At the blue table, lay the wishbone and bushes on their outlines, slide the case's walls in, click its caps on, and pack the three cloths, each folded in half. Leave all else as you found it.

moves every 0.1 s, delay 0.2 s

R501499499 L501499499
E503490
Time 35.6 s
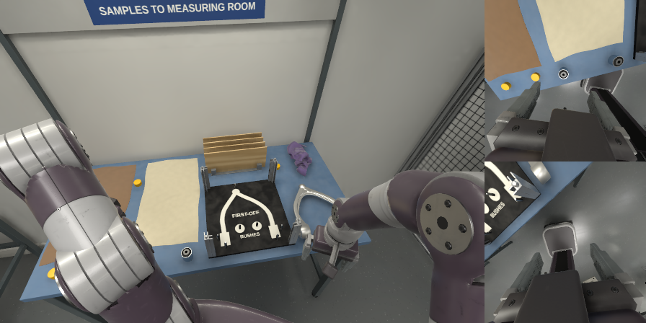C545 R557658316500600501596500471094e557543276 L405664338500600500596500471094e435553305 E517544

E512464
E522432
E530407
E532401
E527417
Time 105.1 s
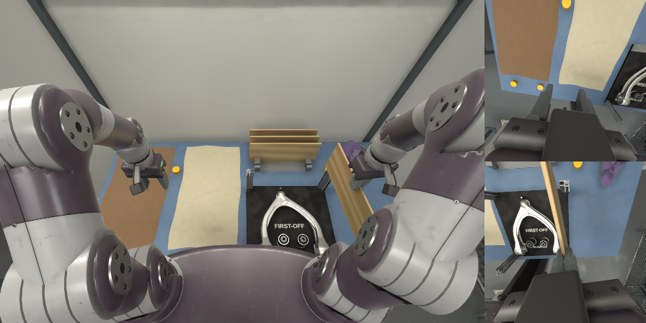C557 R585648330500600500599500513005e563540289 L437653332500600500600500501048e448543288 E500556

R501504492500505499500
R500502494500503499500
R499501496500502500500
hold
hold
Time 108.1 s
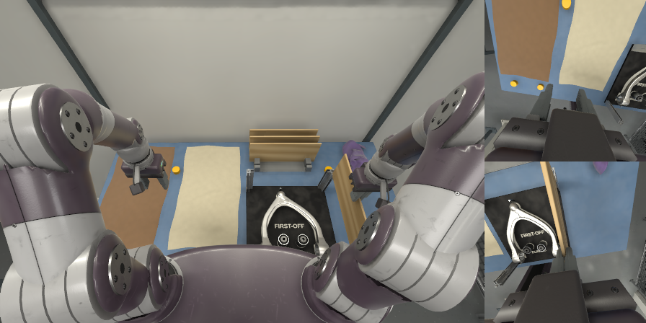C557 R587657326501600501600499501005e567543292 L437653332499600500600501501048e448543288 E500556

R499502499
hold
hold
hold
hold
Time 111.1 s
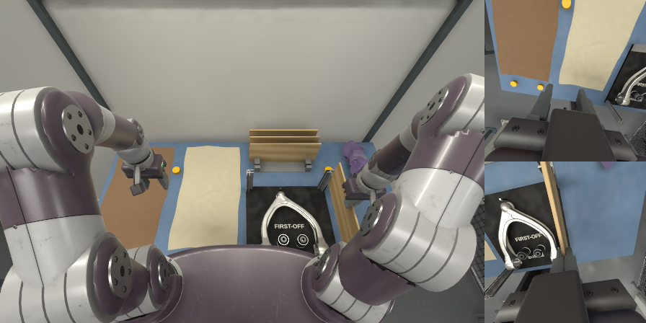C557 R587671326501600501600499501005e572550301 L437654332499600500600501501048e448544288 E500556

R499505499
R499505499
R499504499
R499504499
R499504499
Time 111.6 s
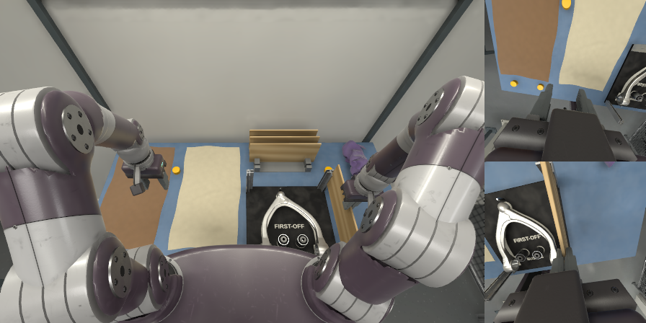C557 R587674326501600501600499501005e573552303 L437654332499600500600501501048e448544288 E500556

R500504499
R500504499
R499505499
R499505499
R499504499
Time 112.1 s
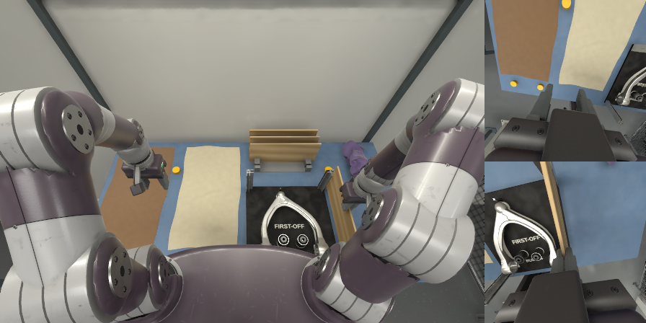C557 R587677326500600501600500501005e574554304 L437654332499600500600501501048e448544288 E500556

R499504499
R499504499
R500504499
R500504499
R499505499
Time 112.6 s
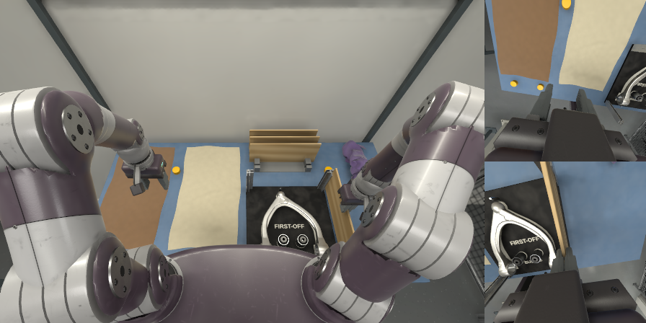C557 R587680326501600501600499501005e575557306 L437654332499600500600501501048e448544288 E500556

R499505499
R499504499
R499504499
R499504499
R500504499
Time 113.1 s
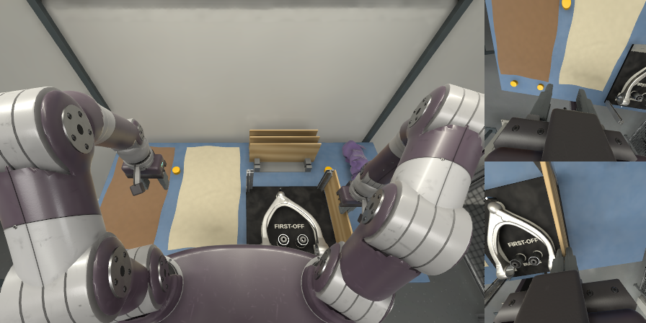C557 R587683326500600501600500501005e576559308 L437654332499600500600501501048e448544288 E500556

R500504499
R499505499
R499505499
R500504499
R500504499
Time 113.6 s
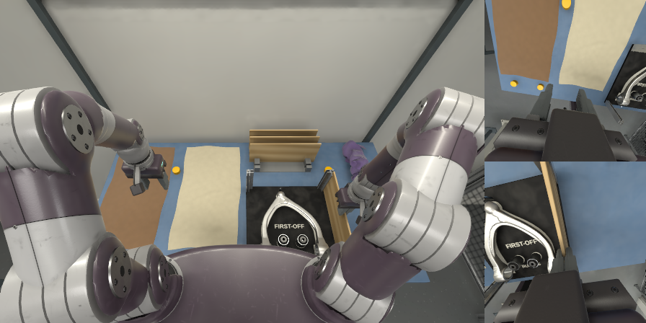C557 R587686326500600501600500501005e577562309 L437654332499600500600501501048e448544288 E500556

R499504499
R499504499
R499504499
R500504499
R500502499
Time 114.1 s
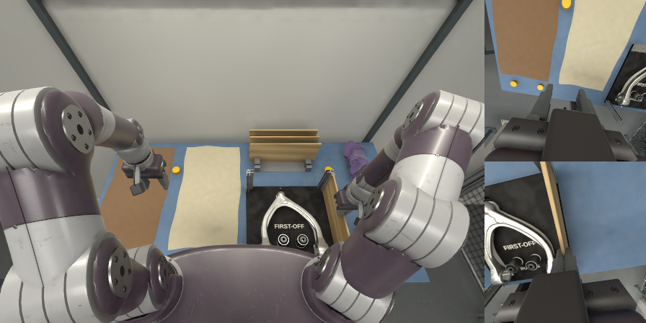C557 R587689326500600501600500501005e578564311 L437654332499600500600501501048e448544288 E500556

hold
hold
R500499500
hold
hold
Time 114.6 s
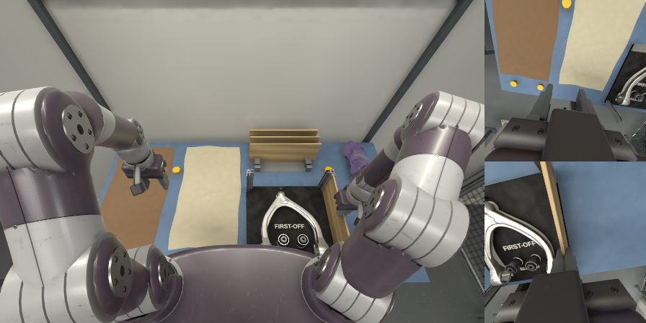C557 R588689327500600501600500501005e579565312 L437654333500600500600500501048e448544288 E500556

hold
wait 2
R499500499500500500517
hold
hold
R500499499
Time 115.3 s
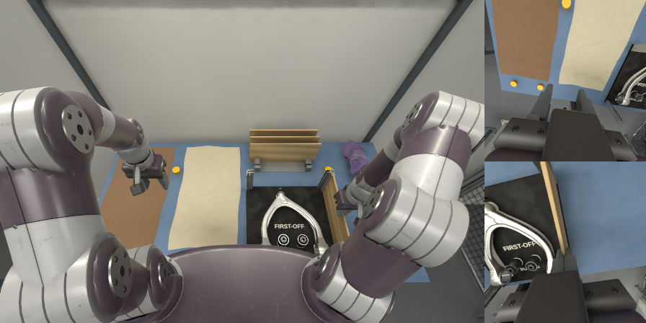C557 R587689327500600501600500501007e579565311 L437654332499600500600501501048e448544288 E500556

hold
hold
R499496499 L499499498
R499491499 L498500497
R500484499e498495496 L496500496e498497502
R499478499500499500500e493483489 L494500494
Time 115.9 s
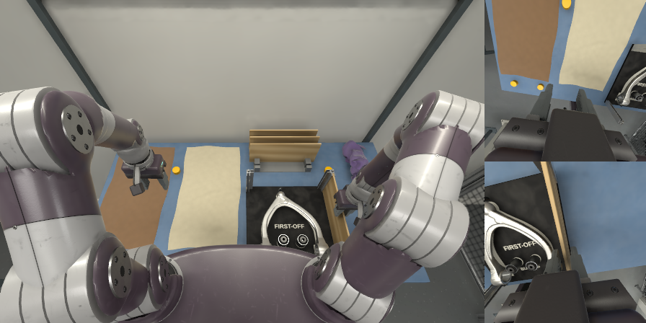C557 R587689327500600501600500501022e578564311 L436654332499600500600501501048e448544287 E500556

R498475501500498500500 L492500493
R496475503499496500500 L491501491
R494479508499493500500 L490500491
R491486512500490500500 L490500491
R489493516500487501500 L490501490
